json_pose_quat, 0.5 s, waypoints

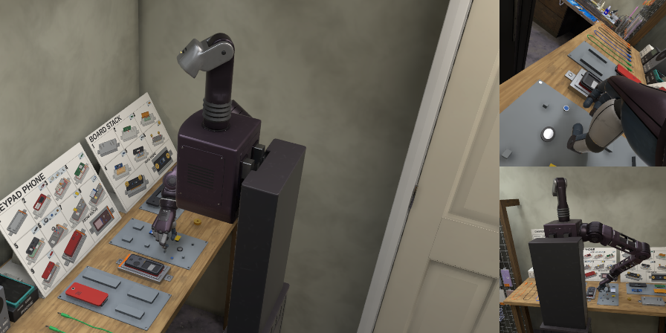R 248 -177 891, -15 0 -99, -1 100 0, 17, tips 14 19 91, 14 60 92, 5 36 63, -8 34 56, -18 32 50. Base. Camera -373 1086 2077, 25 -81 -53, -93 -34 9
{"arm": {"position": [0.248, -0.177, 0.891], "rotation": [0.076, 0.003, -0.997, 0.000], "gripper": 0.017, "thumb": [0.014, 0.019, 0.091], "index": [0.014, 0.060, 0.092], "middle": [0.005, 0.036, 0.063], "ring": [-0.008, 0.034, 0.056], "little": [-0.018, 0.032, 0.050]}, "base": [0.000, 0.000, 0.000]}

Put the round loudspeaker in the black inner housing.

{"arm": {"position": [0.238, -0.206, 0.880], "rotation": [0.087, 0.003, -0.996, 0.001], "gripper": 0.016, "index": [0.014, 0.059, 0.092], "middle": [0.005, 0.036, 0.062]}}
